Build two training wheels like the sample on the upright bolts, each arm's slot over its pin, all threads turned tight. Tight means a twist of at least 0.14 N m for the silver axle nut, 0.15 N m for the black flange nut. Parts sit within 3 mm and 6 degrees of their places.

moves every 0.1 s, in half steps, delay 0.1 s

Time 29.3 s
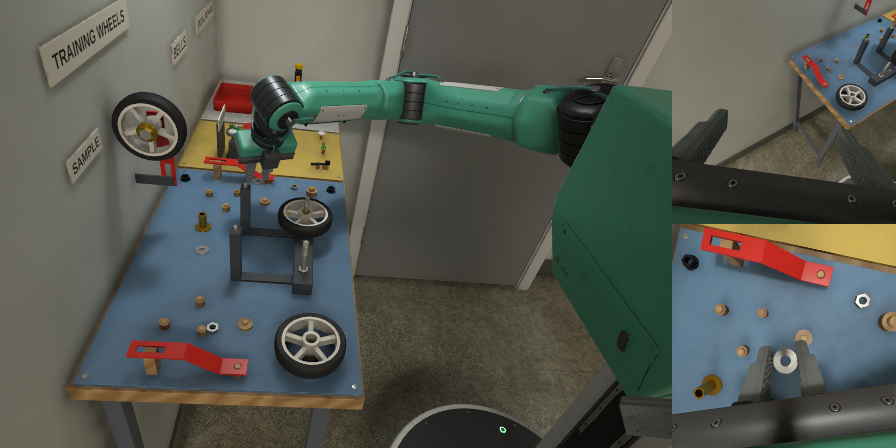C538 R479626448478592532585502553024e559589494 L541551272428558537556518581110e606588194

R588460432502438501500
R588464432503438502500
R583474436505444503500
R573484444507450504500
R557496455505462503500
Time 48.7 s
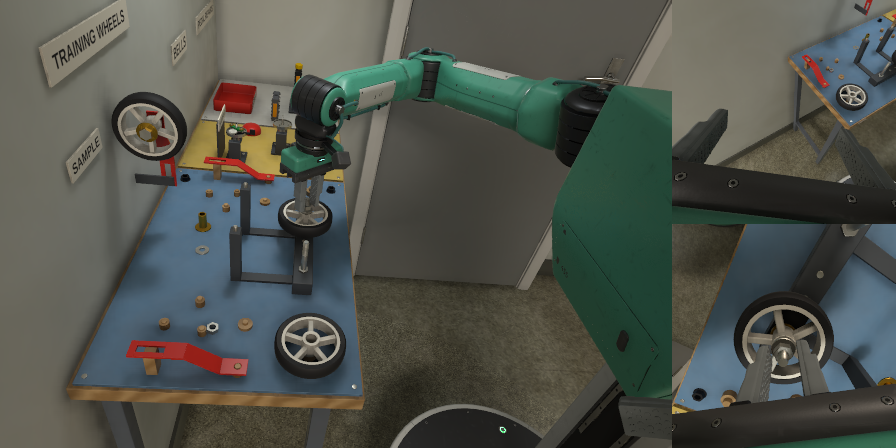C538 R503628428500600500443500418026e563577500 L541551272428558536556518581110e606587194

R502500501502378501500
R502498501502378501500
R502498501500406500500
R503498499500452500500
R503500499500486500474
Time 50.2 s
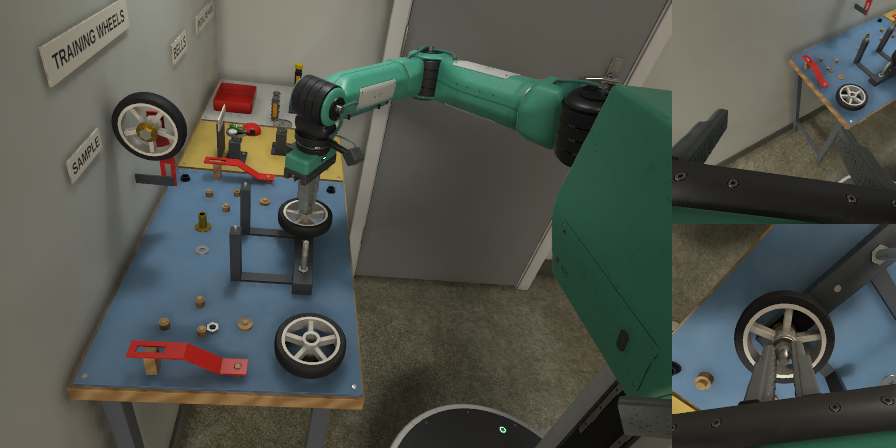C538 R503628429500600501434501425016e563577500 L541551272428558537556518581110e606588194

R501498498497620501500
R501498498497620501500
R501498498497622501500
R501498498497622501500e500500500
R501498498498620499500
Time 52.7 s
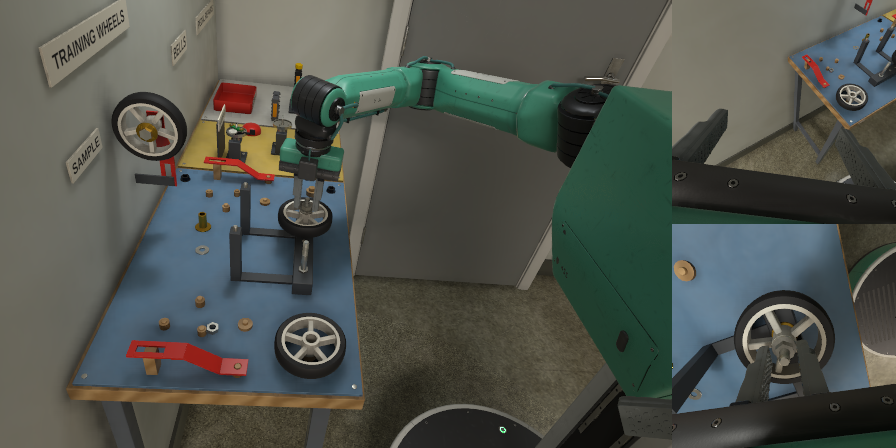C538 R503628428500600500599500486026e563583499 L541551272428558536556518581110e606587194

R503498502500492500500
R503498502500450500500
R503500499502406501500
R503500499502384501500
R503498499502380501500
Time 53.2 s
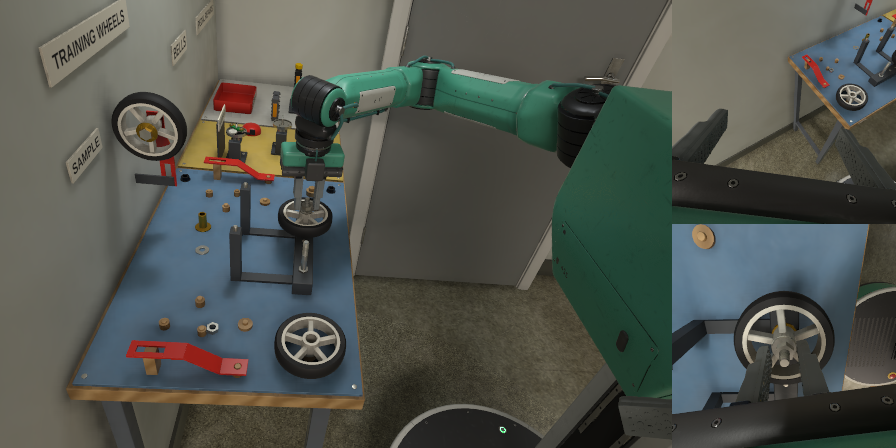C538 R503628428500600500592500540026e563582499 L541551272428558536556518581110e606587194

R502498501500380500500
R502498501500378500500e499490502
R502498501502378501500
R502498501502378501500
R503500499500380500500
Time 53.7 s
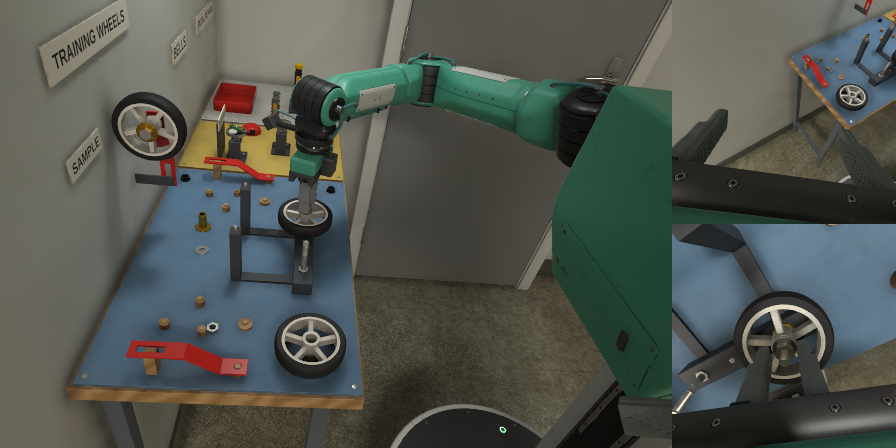C538 R503628429500600500506500600026e563581499 L541551272428558537556518581110e606588194

R502500501500380500500
R502498501501378503500e501488503
R502498501501378503500
R502496501500380500500
R502498501500380500500
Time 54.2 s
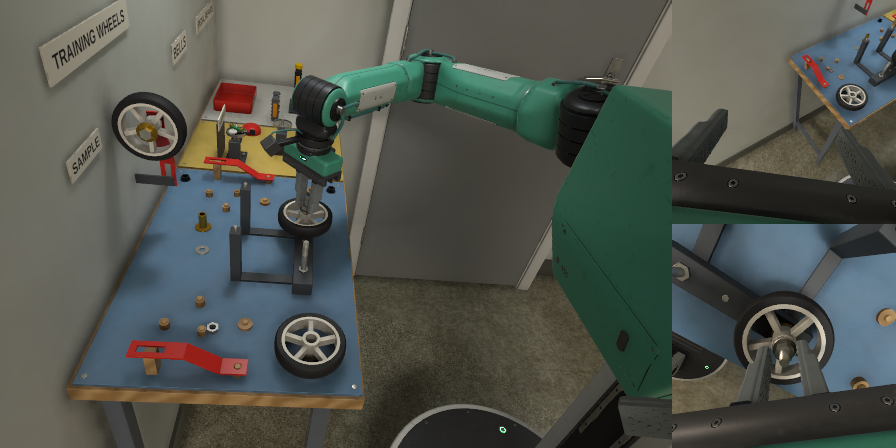C538 R503628429500600500414500552026e563579500 L541551272428558536556518581110e606588194

R500498500502380501500
R503500499502378501500
R503498499500378500500
R502498501500378500500e499490502
R502498501502380501500
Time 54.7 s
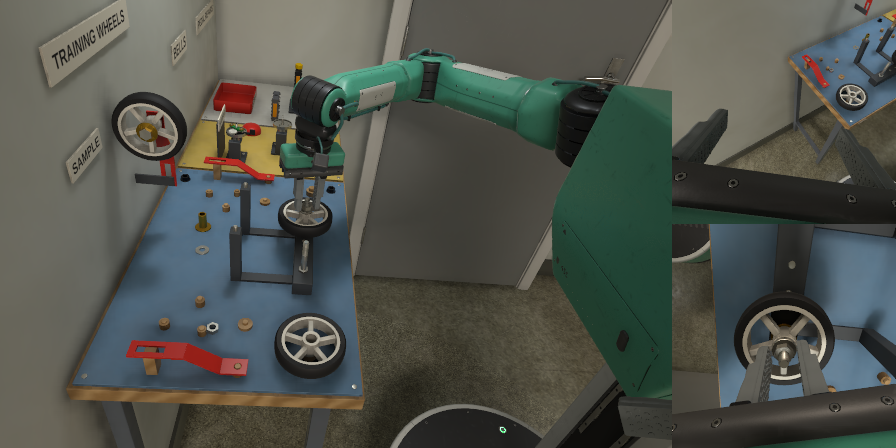C538 R503628428500600500415500448026e563578500 L541551272428558536556518581110e606588194

R502498501502380501500
R503500499500380500500
R502498501500380500500
R502498501502378501500
R502498501502386501500
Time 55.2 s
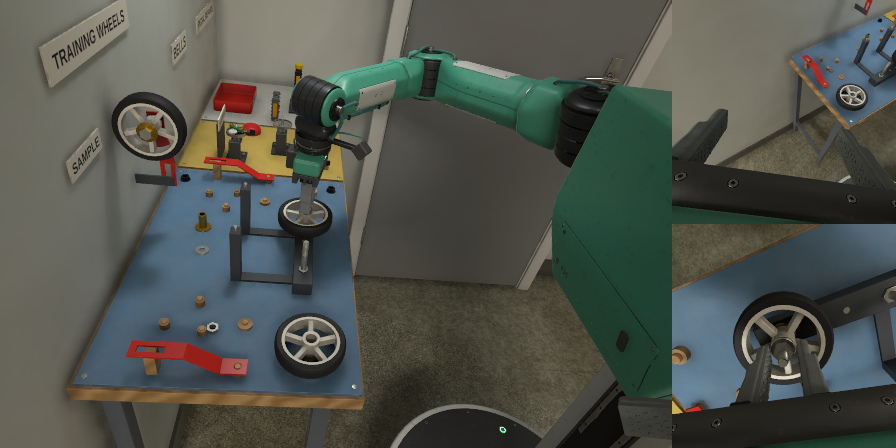C538 R503628429500600500506500400026e563577500 L541551272428558536556518581110e606587194

R503500499500428500500
R502498501500472500474
R502498501
hold
hold
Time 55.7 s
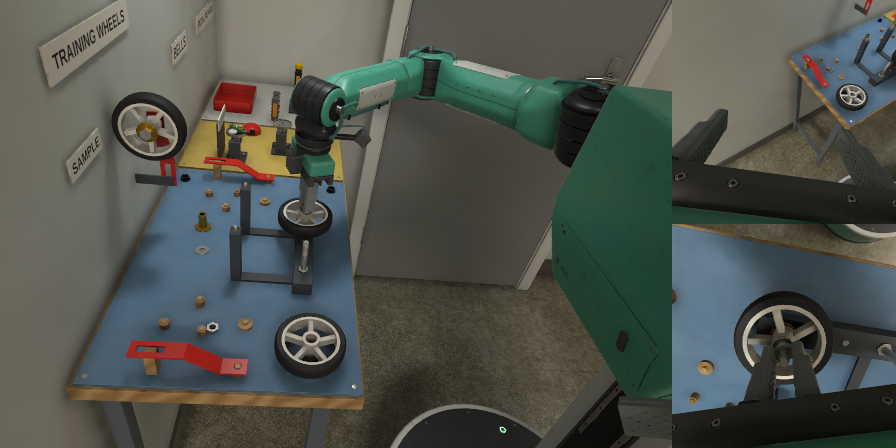C538 R503628429500600500538500408016e563577500 L541551272428558536556518581110e606587194

R503498499500508500500e497496498
R503498499500548500500e497496498
R503498499500592500500
R503498499498616499500
R503498499498620499500
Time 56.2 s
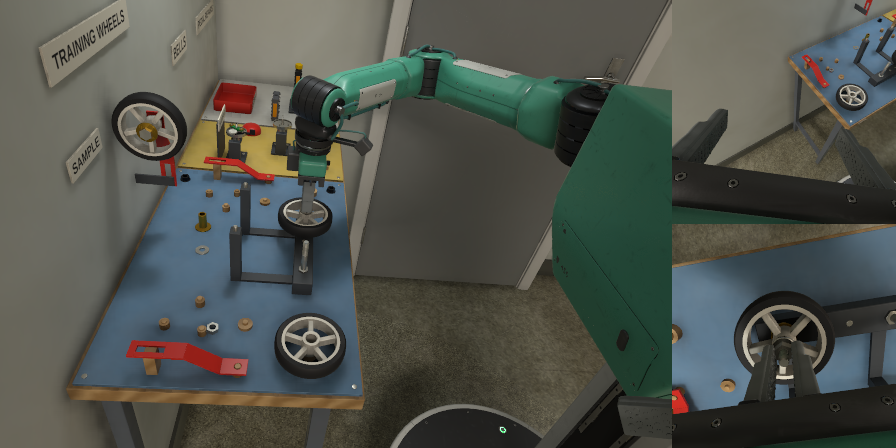C538 R503628429500600500484500401016e563577500 L541551272428558537556518581110e606588194

R501498498498622499500
R501498498498620499500
R501498498497620501500e498500499
R501498498497622501500
R501498498497622501500
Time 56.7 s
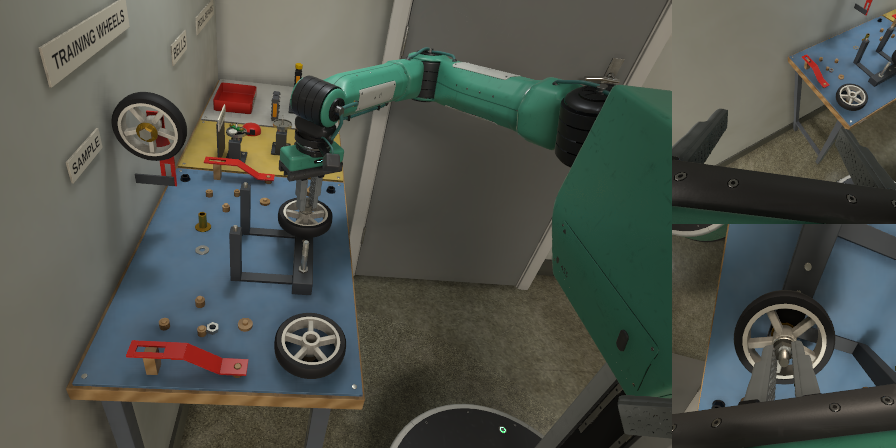C538 R503628429500600500405500468016e563578500 L541551272428558536556519581110e606587194

R501498498497620501500
R501498498497620501500
R501498498499622502500
R501498498500622500500
R501498498498620499500e498502499
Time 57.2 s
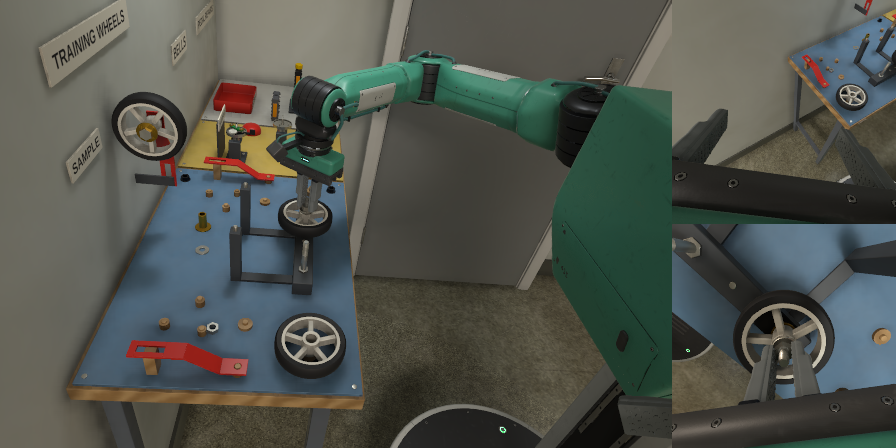C538 R503629429500600500428500569016e563580499 L541551272428558536556518581110e606587194

R501498498497620501500
R501498498499620502500
R501498498500622500500
R500498500498622499500
R500498500498622499500
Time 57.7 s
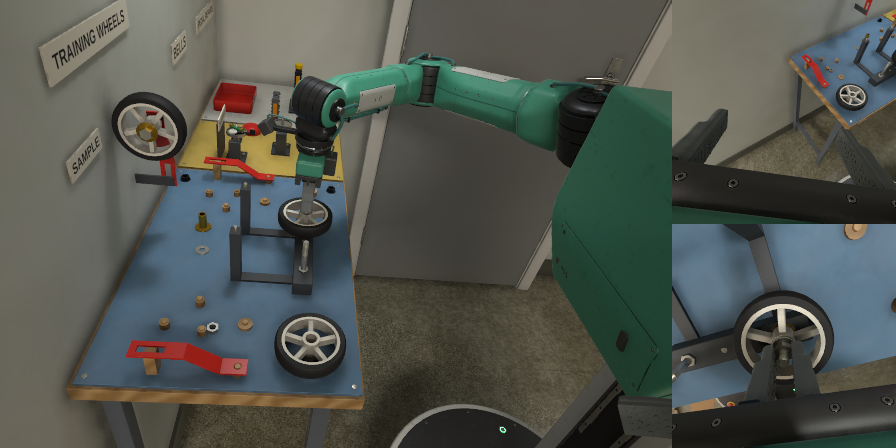C538 R503629429500600500528500596016e563581499 L541551272428558536556518581110e606587194

R500498500499622502500e500500500
R500498500499622502500
R500498500500620500500
R500498500498620499500
R500498500498612499500
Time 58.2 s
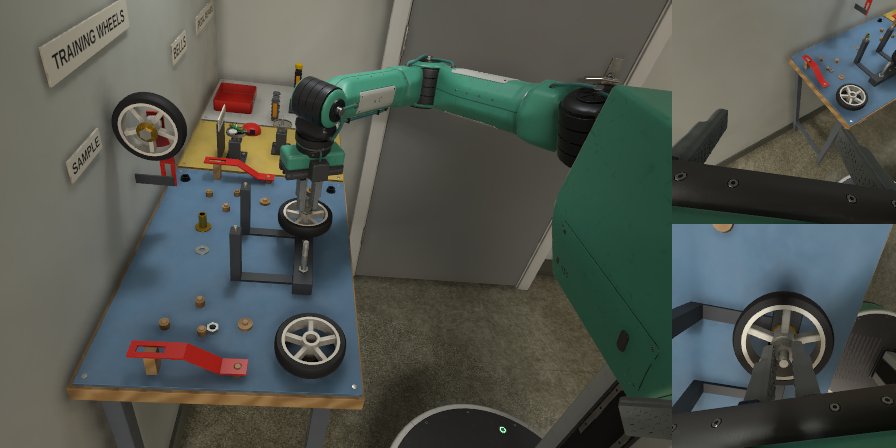C538 R503629429500600500598500520016e563582499 L541551272428558537556518581110e606588194

R500498500500574500500
hold
hold
R500498500499500502500
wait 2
R502498501500498500510
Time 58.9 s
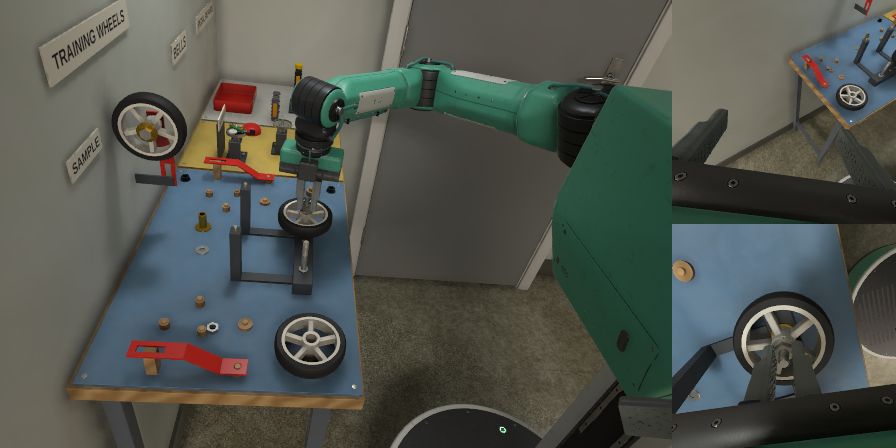C538 R503629428500600500599500487016e563583499 L541551272428558537556518581110e606587194

hold
hold
hold
R503498499499492502500
R502498501500452500500
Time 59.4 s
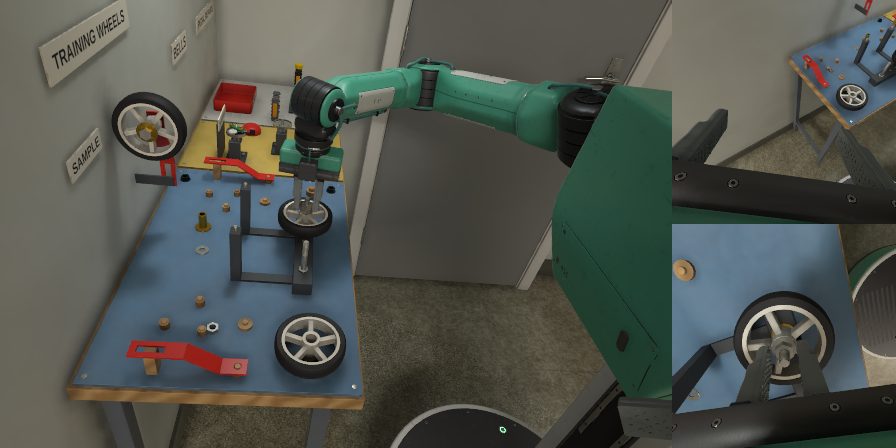C538 R503629428500600500599500488026e563583499 L541551272428558536556518581110e606588194

R502500501502408501500
R502500501502384501500
R503498499500380500500e497490501
R502496501500380500500
R502498501502378501500
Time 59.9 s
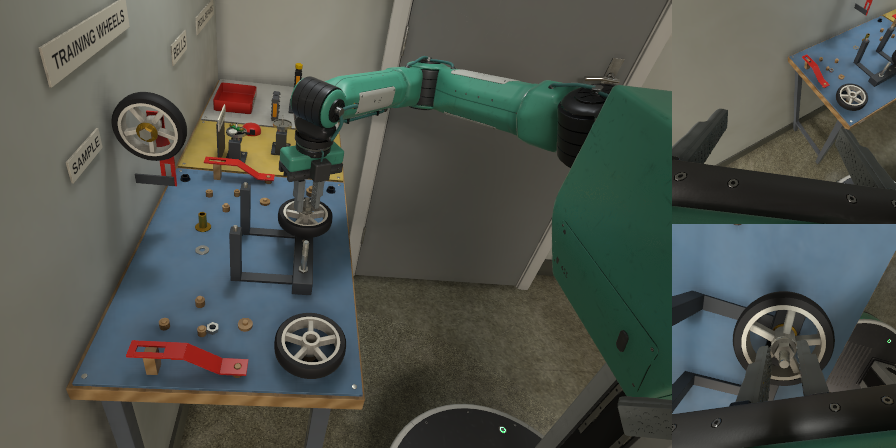C538 R503629429500600500573500568026e563581499 L541551272428558537556518581110e606588194

R502500501501378503500
R503498499499378502500
R502498501500380500500
R502498501502380501500e497490501
R502498501502380501500
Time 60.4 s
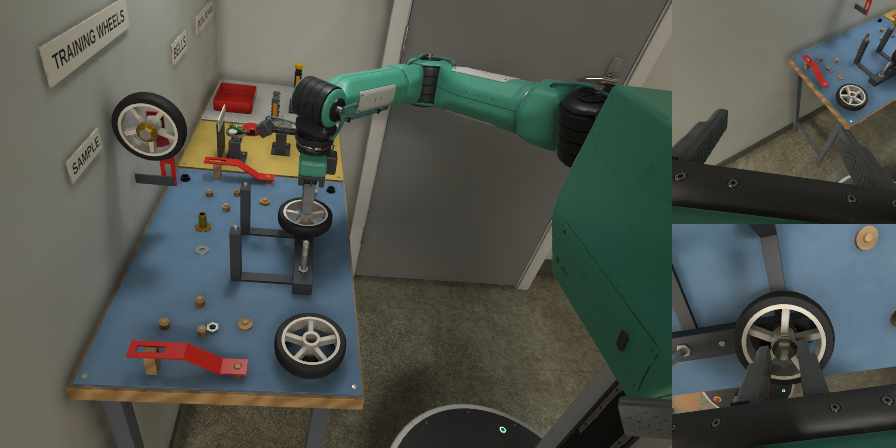C538 R503629429500600500474500597026e563580499 L541551272428558536556518581110e606588194

R503498499500378500500
R503498499500378500500
R502500501502378501500
R502498501502380501500e497490501
R502498501500380500500
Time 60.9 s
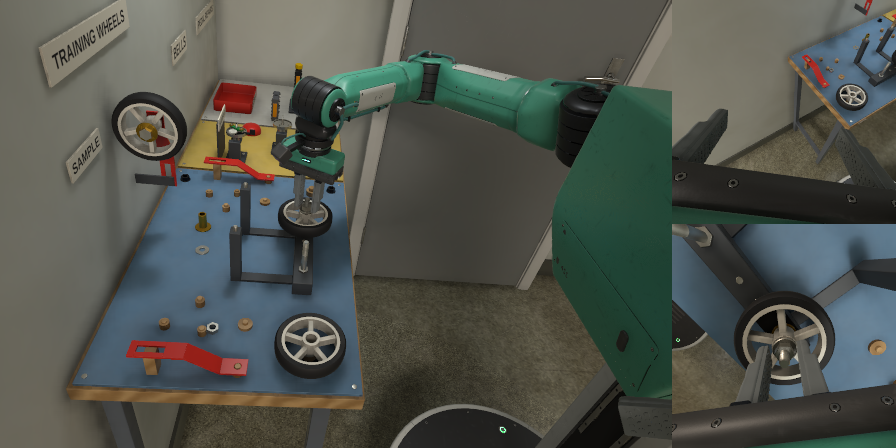C538 R503629429500600500402500521026e563579500 L541551272428558536556518581110e606587194

R500498500500380500500
R502500501500378500500
R502498501502378501500
R502498501502380501500
R503498499500380500500e497494498
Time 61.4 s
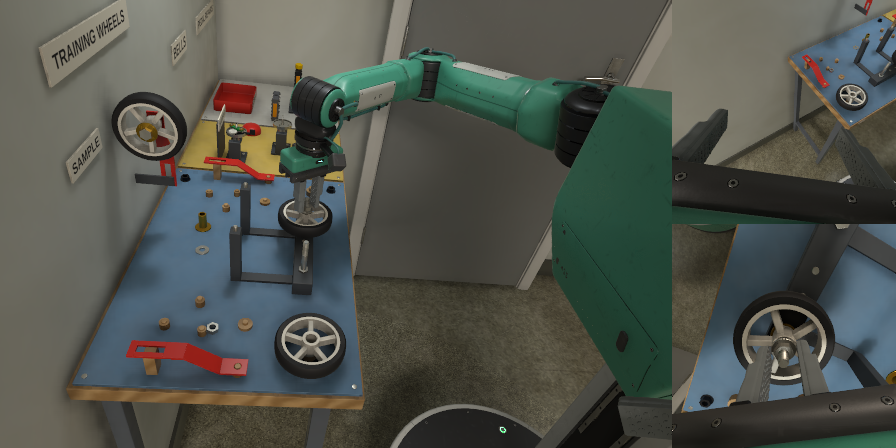C538 R503629429500600500436500423026e563578500 L541551272428558536556518581110e606587194

R503498499500378500500
R502498501500378500500
R502500501502388501500
R502498501502428501500
R503498499500470500474
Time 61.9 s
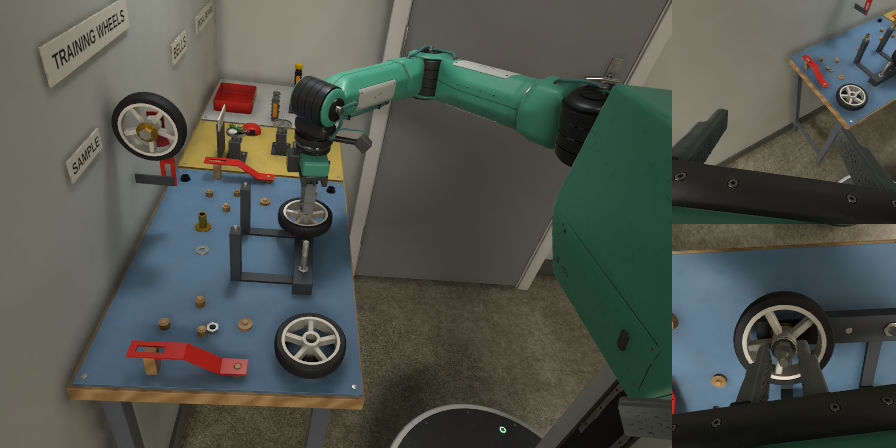C538 R503629429500600500533500406026e563577500 L541551272428558537556518581110e606588194

hold
hold
hold
R502498501500510500500
R502500501500550500500e497498498
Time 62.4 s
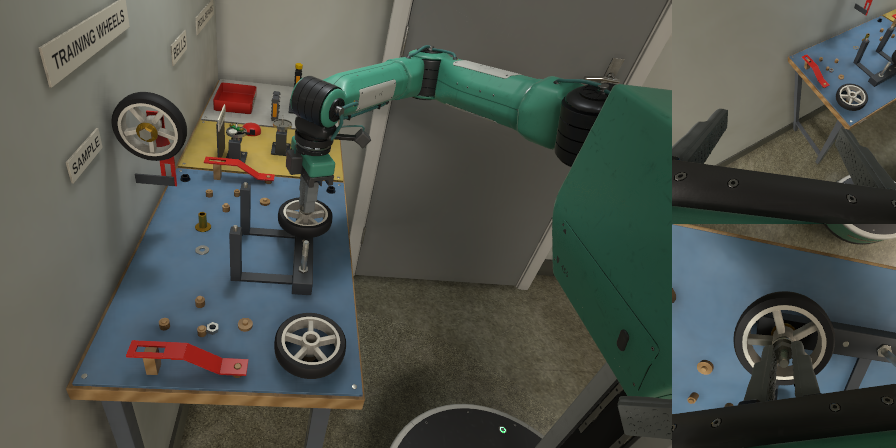C538 R503629429500600500537500407016e563577500 L541551272428558537556518581110e606588194

R502500501500592500500
R502500501500616500500
R503500499498620499500
R503500499497620501500
R503500499497620501500e500498500
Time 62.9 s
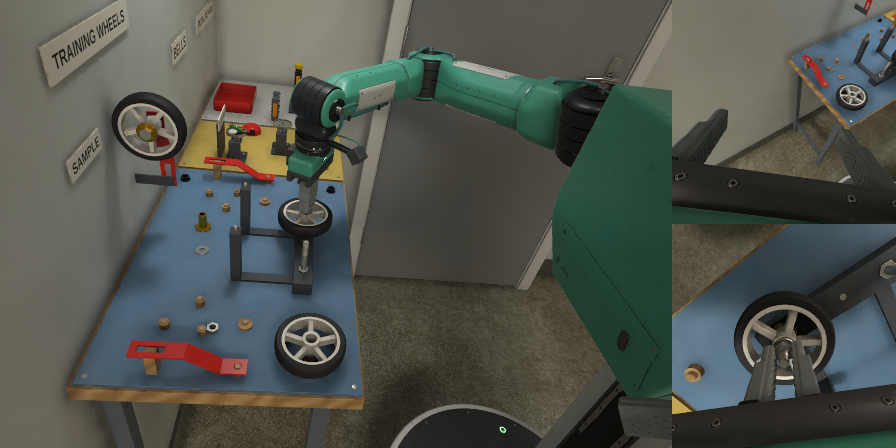C538 R503629429500600500445500417016e563578500 L541551272428558537556518581110e606588194

R503500499497622501500
R501498498498622499500
R501498498498622499500
R501498498497620501500
R501498498499620502500
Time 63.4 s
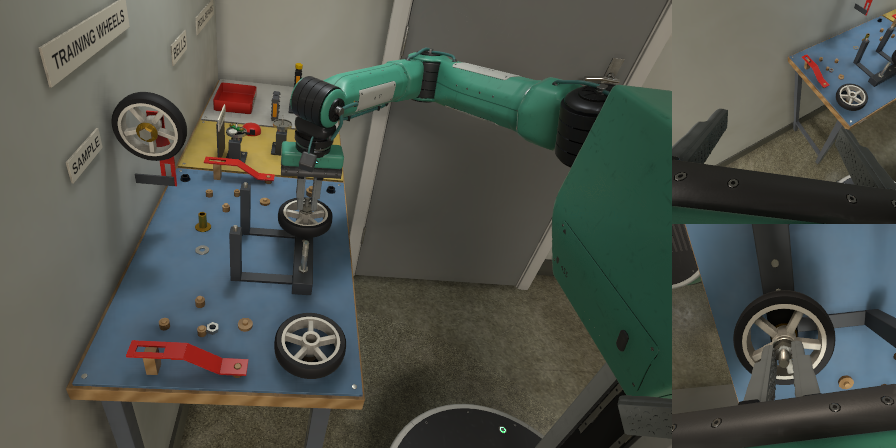C538 R503629429500600500401500511016e563579500 L541551272428558537556518581110e606588194

R501498498500620500500
R501498498498622499500
R500498500497622501500
R500498500499622502500e500502500
R500498500500620500500
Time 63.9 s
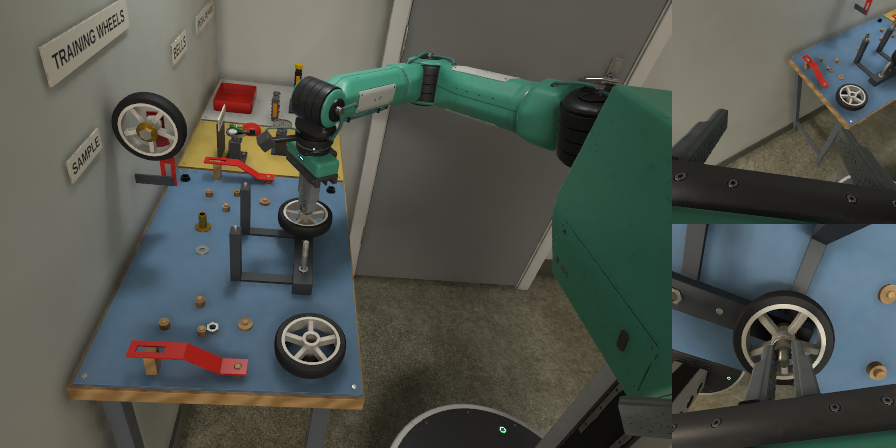C538 R503629429500600500464500593016e563580499 L541551272428558536556518581110e606588194

R500498500500620500500
R500498500500620500500
R500498500499622502500
R500498500499622502500
R500498500498622499500e498502499
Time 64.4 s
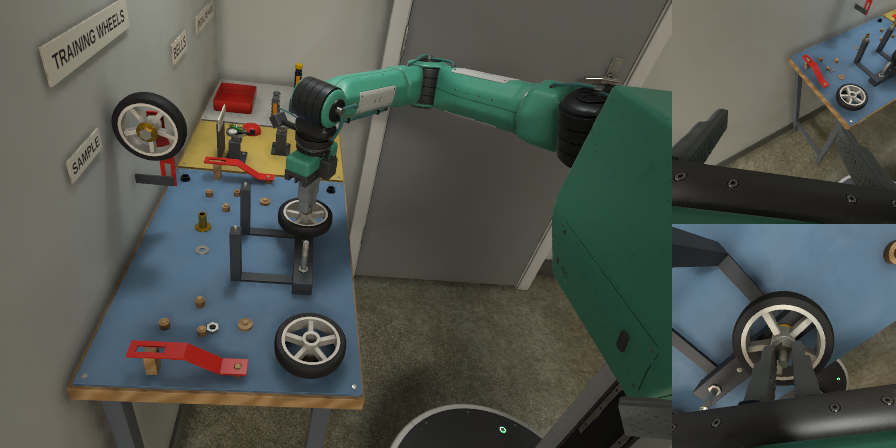C538 R503629429500600500565500576017e563582499 L541551272428558536556518581110e606587194

R503500499498616499500
R503500499500576500500
R501498498500532500500
hold
hold
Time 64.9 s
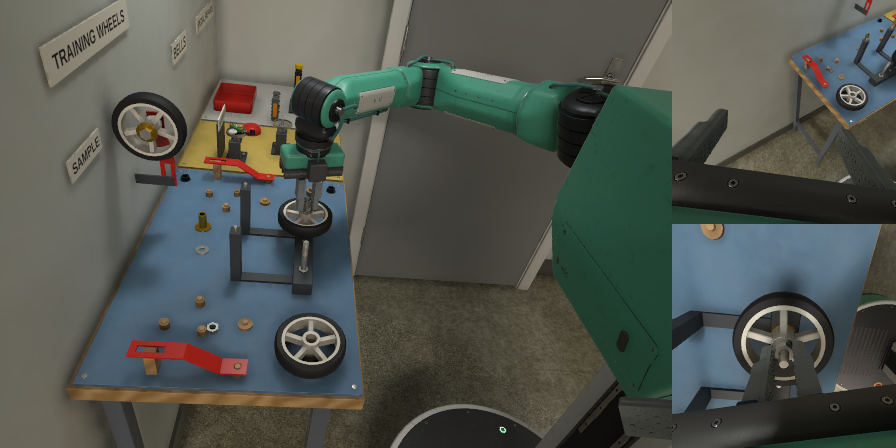C538 R503629429500600500595500530018e563582499 L541551272428558536556518581110e606587194

R500498500499500502510
R502498501499500502507
hold
R503500499
hold
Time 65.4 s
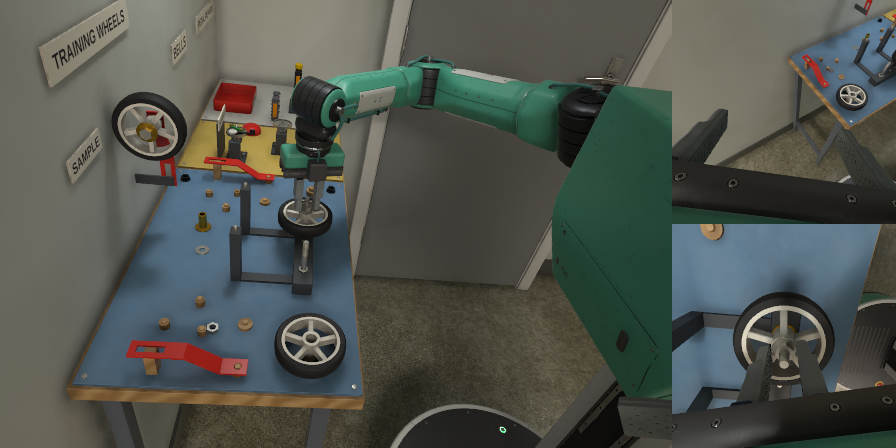C538 R503629429500600500595500530025e564582499 L541551272428558536556518581110e606587194

hold
R502498501
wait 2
R502480501
R500462504502496501510
R488452526500480507500
R472458551500460514500
R458484578503442521500
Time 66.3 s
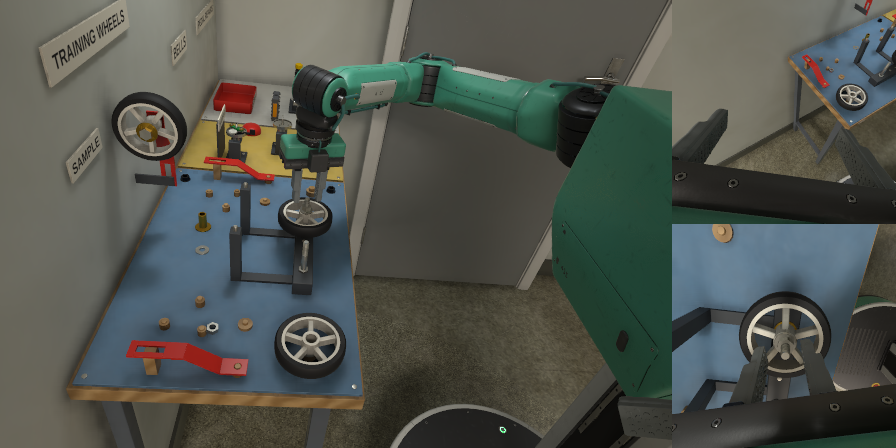C538 R501622432496600500592503539035e566579501 L541551271428558537556518581110e606588194

R449512591508432524500
R445528598512428526500
R445532598513426527500
R445532598518426528500
R446530596521430527500
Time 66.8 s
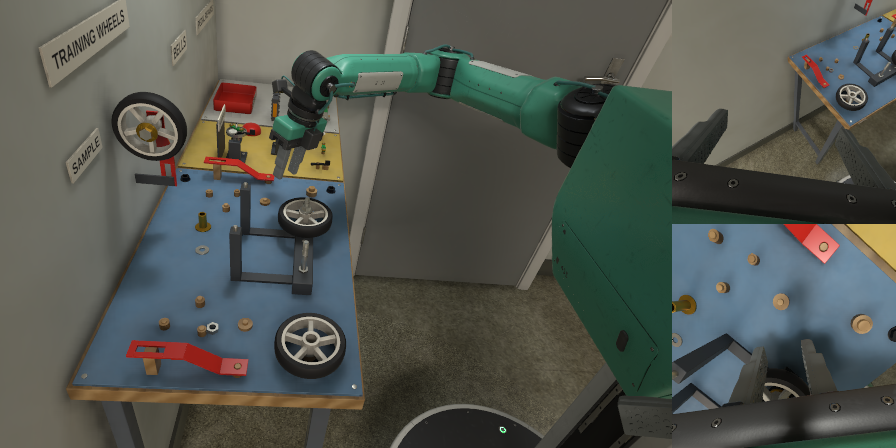C538 R487626455476597499549513586035e579577508 L541551272428558537556518581110e606588194

R450528589522436526500
R457526579521444523500
R467518560519458519500e517494506
R479512541515470514500e510494504
R488504519507484507500e502496501
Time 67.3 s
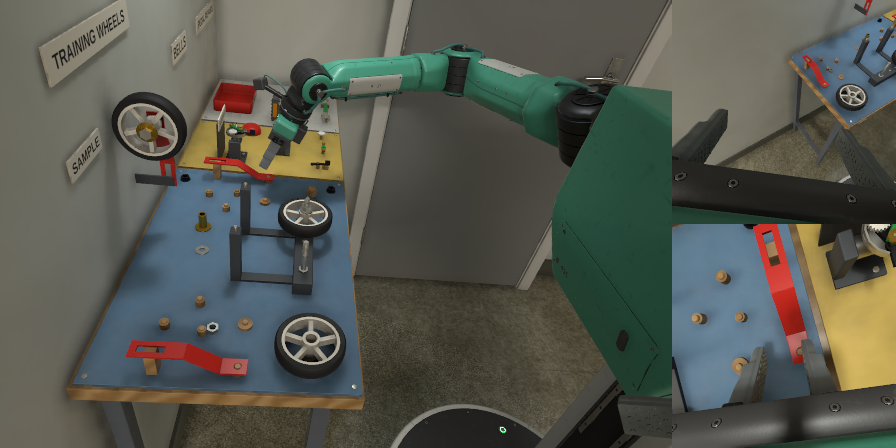C538 R475633475458591499501502600035e585575510 L541551272428558536556518581110e606588194

R497502505
hold
hold
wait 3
R502496497
hold
